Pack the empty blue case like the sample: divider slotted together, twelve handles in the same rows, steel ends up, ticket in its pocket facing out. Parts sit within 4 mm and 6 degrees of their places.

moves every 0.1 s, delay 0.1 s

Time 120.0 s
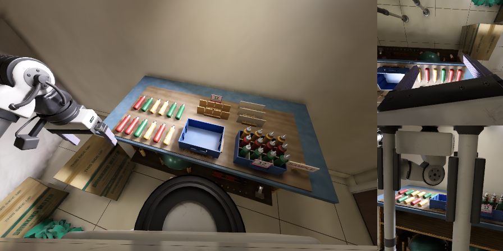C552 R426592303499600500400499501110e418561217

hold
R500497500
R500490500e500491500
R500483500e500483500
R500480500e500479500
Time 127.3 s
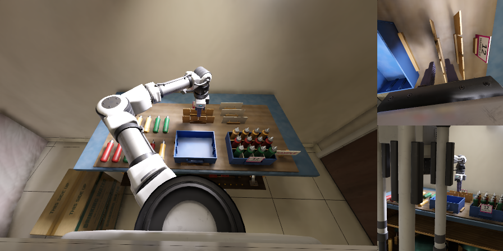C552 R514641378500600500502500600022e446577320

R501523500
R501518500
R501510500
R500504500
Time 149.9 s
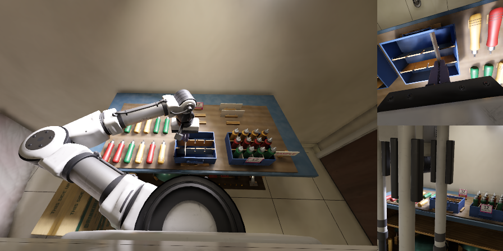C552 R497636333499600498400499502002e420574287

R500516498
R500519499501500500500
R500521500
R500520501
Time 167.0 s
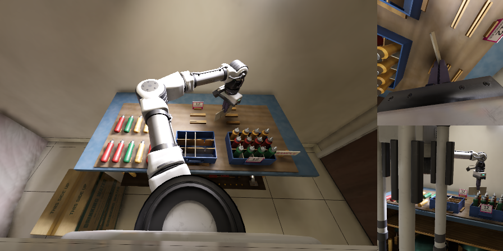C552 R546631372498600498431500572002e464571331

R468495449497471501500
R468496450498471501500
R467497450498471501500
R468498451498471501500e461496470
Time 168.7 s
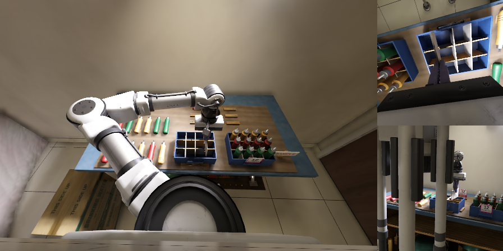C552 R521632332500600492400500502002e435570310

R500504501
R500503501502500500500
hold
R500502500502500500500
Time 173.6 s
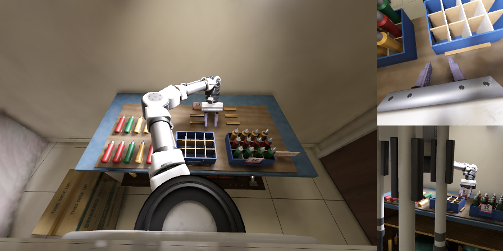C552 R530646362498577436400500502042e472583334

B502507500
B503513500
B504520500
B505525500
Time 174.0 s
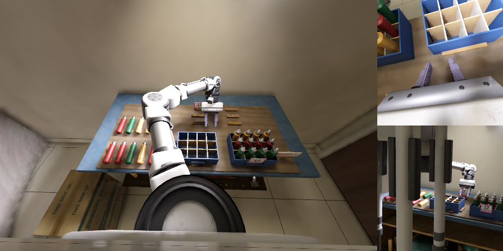C552 R530646362498577436400500502042e472583334

B507530500
B508534500
B509538500
B509541500
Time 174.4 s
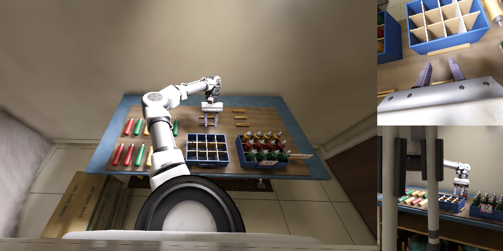C552 R530646361498577436400500502042e472583334

B509543500
B510544500
B510544500
B510543500
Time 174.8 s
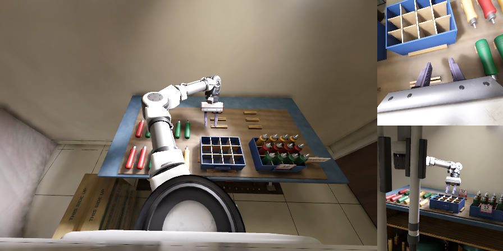C552 R530646362498577436400500502042e472583334

B509542500
B509539500
B508536500
B508532500
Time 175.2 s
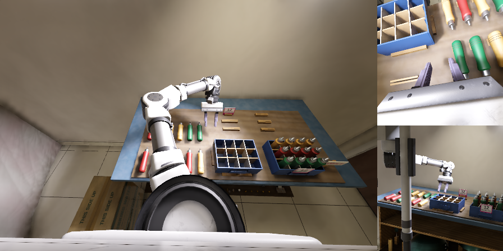C552 R531646362499577436400500502042e472583334

B507528500
B505523500
B503517500
B502511500
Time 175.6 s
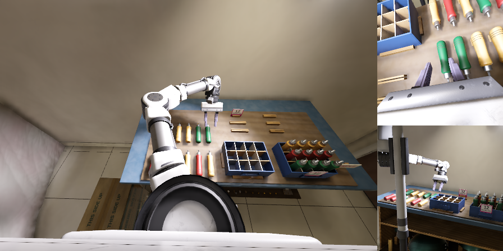C552 R531646361499577436400500502042e472583334

hold
hold
hold
hold
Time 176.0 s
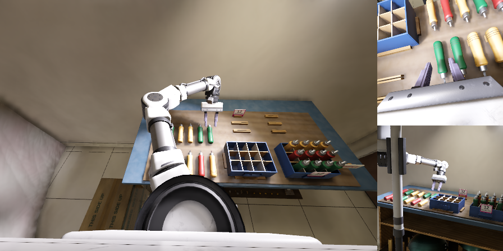C552 R530646362498577436400500502042e472583334

hold
R500507501
R500514502
R499521502
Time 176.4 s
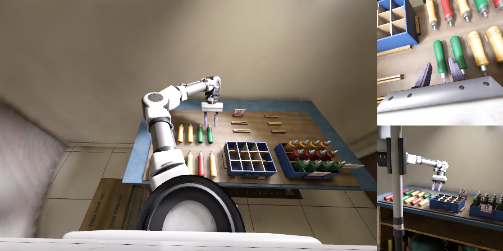C552 R530649362498577436400500502042e473585334

R499523501
R500522500
R501518500500500500475
R500510500
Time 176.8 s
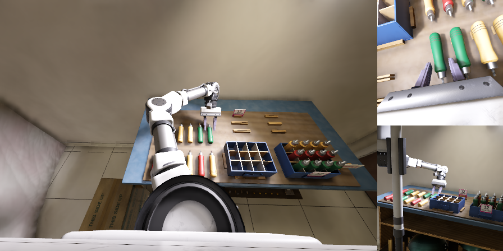C552 R530658362498577436400500502042e474590334

R500504500
hold
hold
hold
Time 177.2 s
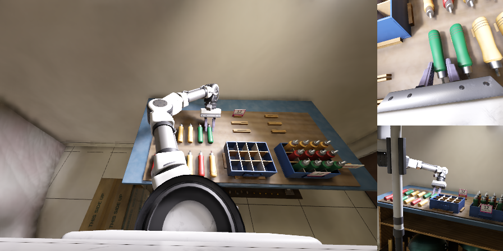C552 R530659362498577436400500502030e474590334

R500499500
R500491500501501498500e496492500
R501481499502504495500e491486499
R507470493505512488500
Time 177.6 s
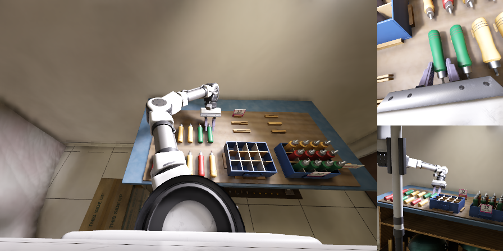C552 R530655362499578437400503505030e473588334

R515463486508520480500
R523461478510526473500
R528463472510529471500
R532468468510529470500e483501492
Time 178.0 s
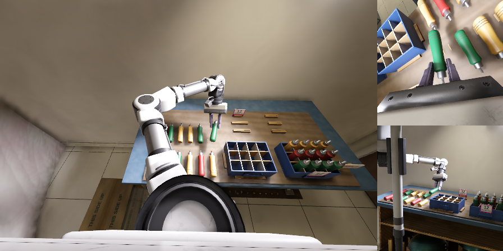C552 R539640354507585448414532540030e464584331

R534471467511529470500
R535474466511529470500
R537476464511529470500
R538478464510529470500e501521497
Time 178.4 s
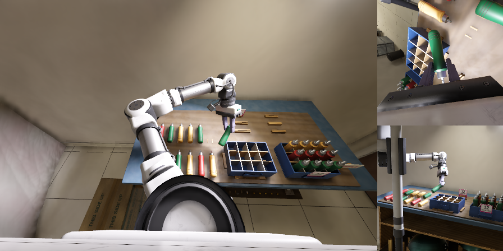C552 R554629340523587456457550575030e459589328

R538481463511530471500e504523498
R538483462511530471500e508525499
R538486462511529470500e513529499
R539489462510529470500e517531499
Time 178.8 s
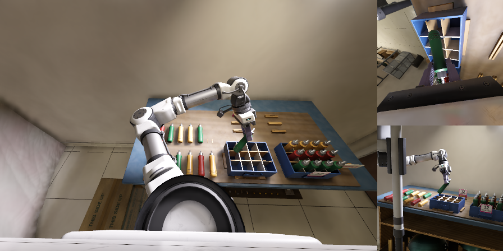C552 R570622325540581456514542590030e463599327

R539492461510529470500
R538496462511529471500
R536500463510527472500
R529503470508521478500
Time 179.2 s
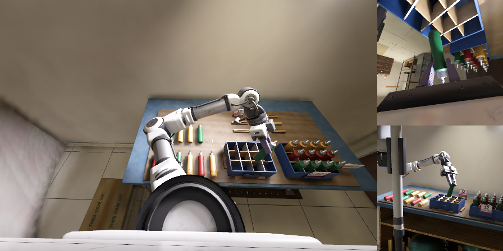C552 R586620309551569448561513578030e473613327

R519505480505514485500e514518496
R509503490503507492500e506506499
Re501501500
R500500500
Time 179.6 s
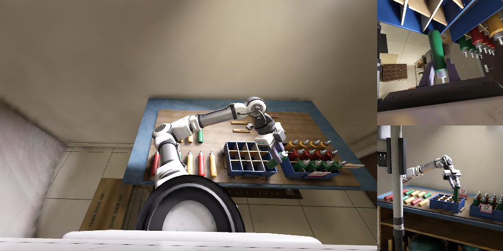C552 R591621303553564445572500569030e477617326

hold
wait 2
R501508501501500500500
R502517502
R501525502501500500500
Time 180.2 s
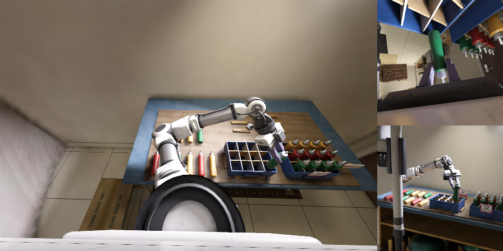C552 R591623304553565446572499569030e477619325

R500528501
R500528500
R500525500e496510492
R500519500e496506494
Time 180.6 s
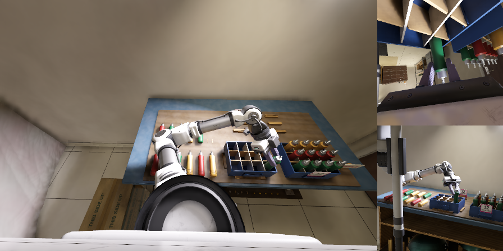C552 R591635304553565446572499569030e475624321

R500513500500500500510
R500506500
hold
hold
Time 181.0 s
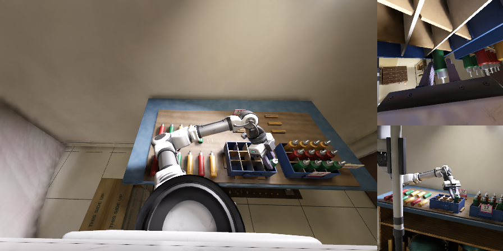C552 R591639304553565446572499569030e475626320

hold
hold
hold
hold
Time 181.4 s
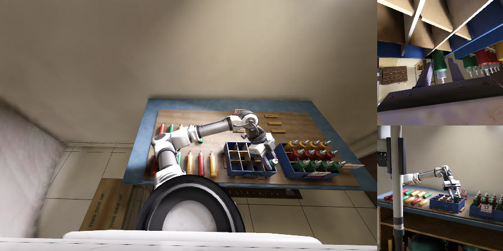C552 R591639304553565446572499569040e475626320

hold
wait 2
R496495505
R490489510500499501500
R483485517499496504500
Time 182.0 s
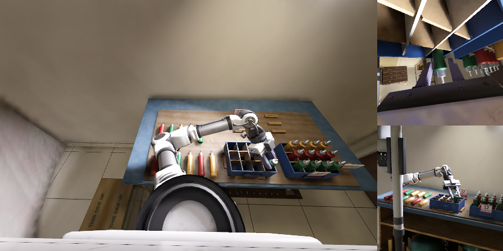C552 R590637306553565446572499570040e474625320

R477484522497491508500
R471490527493483517500e479477505
R466496530490476524500e476471506
R464502531489472528500e478468506
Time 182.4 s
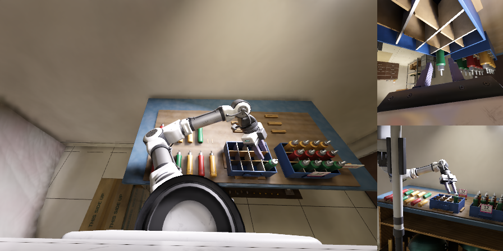C552 R578633316550572452552519583040e465616322

R464504530489472529500e480469505
R464506530488472529500e483470504
R463507529488471529500e486470504
R462508529489471529500e489471504
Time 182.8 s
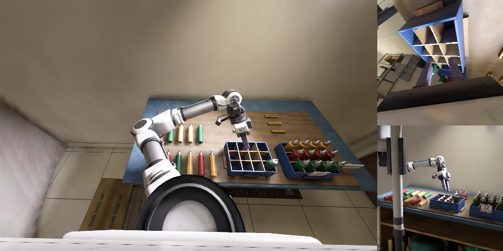C552 R563635329537582457502546589040e458604323

R462508529489472529503e492473504
R462509529489472529500e494473504
R462509529489471529500e498474505
R461510528489471529500e500477505
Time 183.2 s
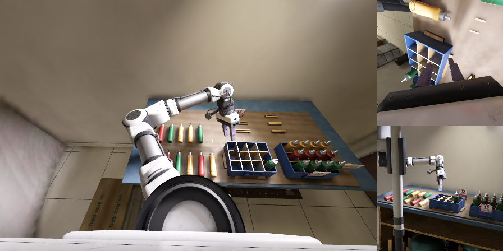C552 R547639340520587455448549570041e456593325

R461510528489472528500e502479505
R461510529489472528500
R461510529489472529500
R461512529489472529500e512484508
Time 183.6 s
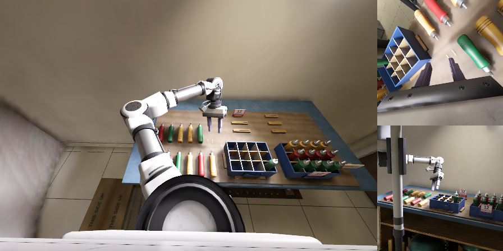C552 R530642352506584446410528533043e458585327

R462513528489474526500e516480510
R469510523492480520500e514485508
R479507516496488513500
R490505507498494506500
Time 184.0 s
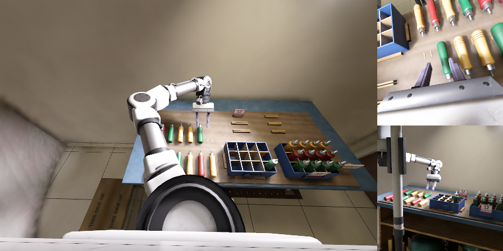C552 R517647361499577437400502503043e463580331

R497502502500498502500
hold
hold
hold
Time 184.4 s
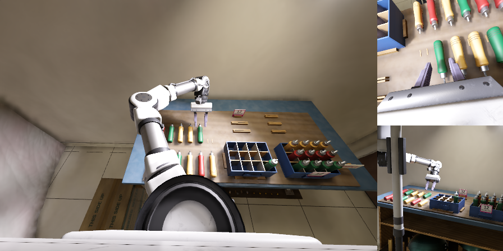C552 R516647362499577436400500501043e463580331

hold
hold
R501500501
hold
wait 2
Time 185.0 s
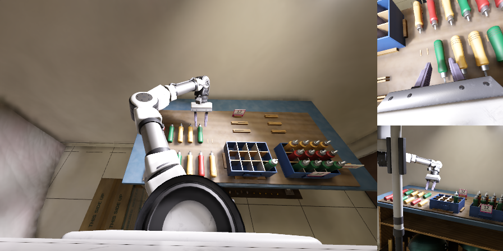C552 R517647362499577437400500501043e463581331

R499506500
R499513500499501500500
R499520500
R500522500
R500521500
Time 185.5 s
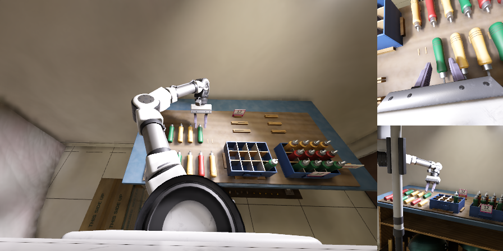C552 R516653362499577436400500502043e465585331

R500517500500500500475
R500510500
R500503500
hold
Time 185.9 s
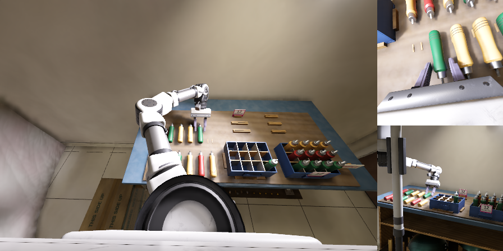C552 R516659362499577436400500502042e466588331

hold
hold
R500498500e500495501
R500491500501501499500
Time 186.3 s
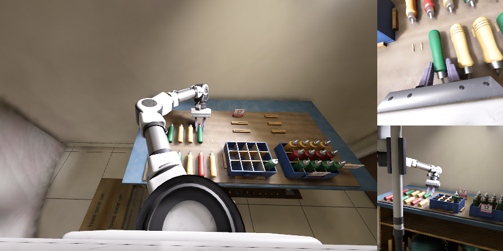C552 R516658362499577436400500502030e466587331

R502482499502504496500
R508471493505512487500
R516465486507521479500
R524463478510526474500e476488488
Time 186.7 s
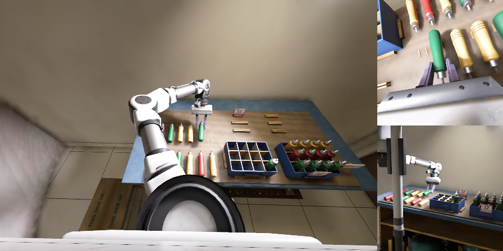C552 R520648359501581441403515519030e460582329

R530465473511528471500e478493488
R534468469511529470500e479501487
R537471466510530470500e485509490
R538474465510530470500e490516492
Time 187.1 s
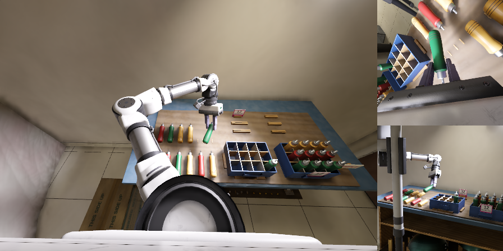C552 R533635347514587452432544559030e452582324

R539476464510529470500e493521493
R539478464511529470500e497522495
R539480463511529470500e502526497
R539483463510529470500e506531498
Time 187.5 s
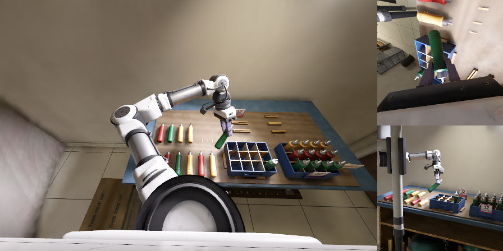C552 R550626333531585457485549586030e450590322

R539485463510529470500e513533500
R539487462511529470500e516534500
R539490461511529470500e521534501
R539495461511529470500e523536500
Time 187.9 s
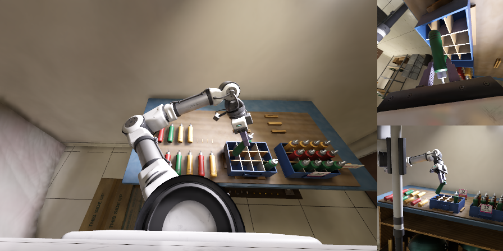C552 R566620317546575453540530587030e456604322

R536499463510527472500
R528503471508521478500
R519504480505514486500
R510503490502507493500
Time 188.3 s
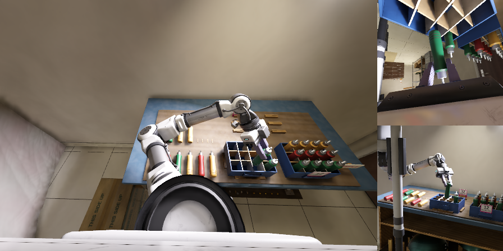C552 R578621305552565446570503571030e465616321

hold
R500500500
R499500500500500500500
hold
R500502500
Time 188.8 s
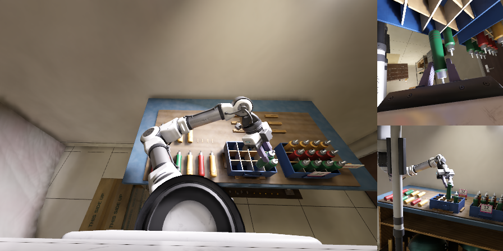C552 R579621304553564445572501569030e466617321

R501509501501500500500
R502517501502500500500
R501524501e497509493
R500528500e495511490
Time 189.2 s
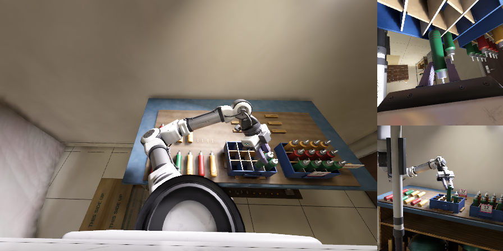C552 R580627304553565446572500569030e466620319

R500529500e496512490
R500526500
R500519501
R500513501501500500510
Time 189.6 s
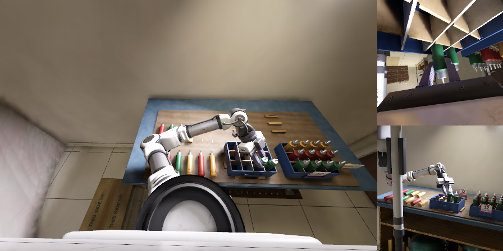C552 R579638304553565446572500569030e464625316

hold
hold
R500500500
hold
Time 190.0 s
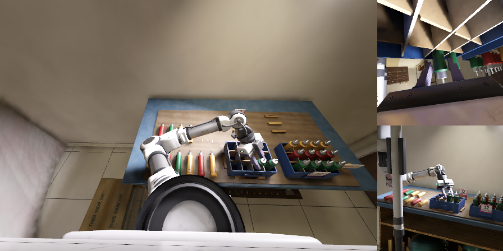C552 R580640304553566446572499569040e464625315

hold
hold
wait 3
R495494505
R490489510499499500500
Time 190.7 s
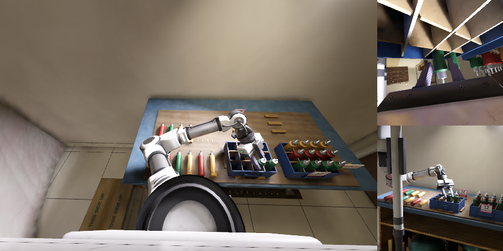C552 R579639305553566446572499569040e464625315

R483484515498497503500
R477484516497493507500
R469489515494485515500e475477499
R461496513491477523500
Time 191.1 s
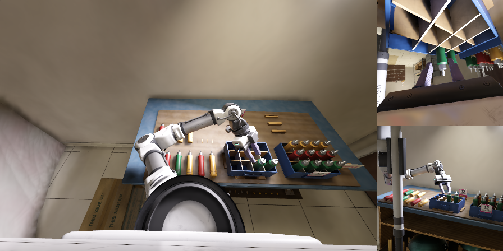C552 R570633311552569449563510577040e457619315

R456501511489472528500
R455504509489471529500
R454506507489471529500e470468491
R453507506488472529500e473466491
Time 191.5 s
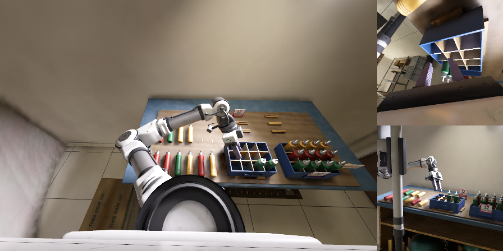C552 R551634315541580457518540590040e444607311

R452508505488471529500e475468489
R453509505488471529503e478469489
R452510503488471529500e481469489
R451509503488472530500
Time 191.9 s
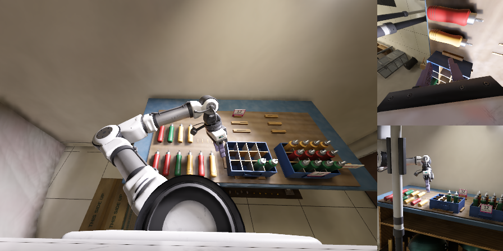C552 R531638316525586456463551578040e434594307

R451509503489472530500
R451510503489471529500
R450511502488471529500e487474488
R449511502488471529500e492474491
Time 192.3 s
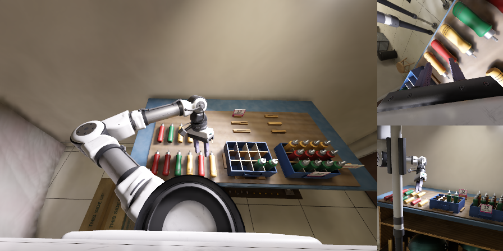C552 R511642317509585448418536544043e428583302

R449512502489472529500e492476491
R451512502490474527500
R461511501492480520500
R473507501495487513500
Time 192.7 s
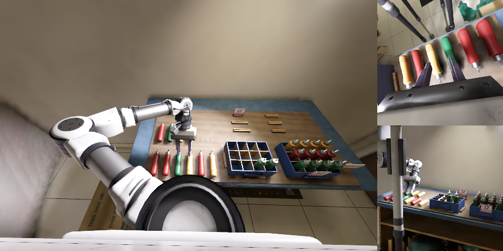C552 R491645317500578438400506507043e425575298

R487505500497494507500
hold
hold
hold
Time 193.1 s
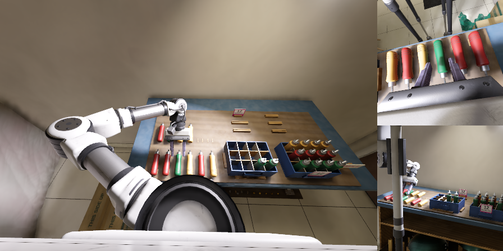C552 R488647317499576436400500501043e425574297

R500505501501501499500
R499512501
R499519501
R500521501
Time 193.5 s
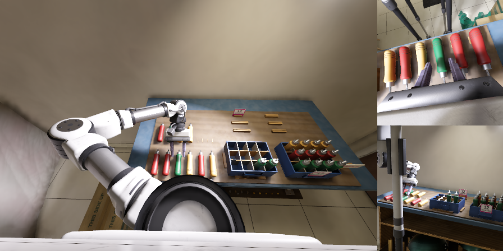C552 R487651318499577436400500502043e425577298

R501520500
R500516500501500500474e503506503
R500509500
hold
